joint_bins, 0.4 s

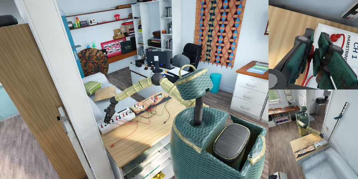R joints 112 7 47 71 -23 -39 127, 906 166 973, 9 54 -84, 98 -17 -1, 11. Torso joints 648. Base. Camera -257 654 1954, 69 -54 -48, -66 -74 -13

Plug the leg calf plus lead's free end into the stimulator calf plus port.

130 104 115 87 118 67 109 0 128 128 128 128
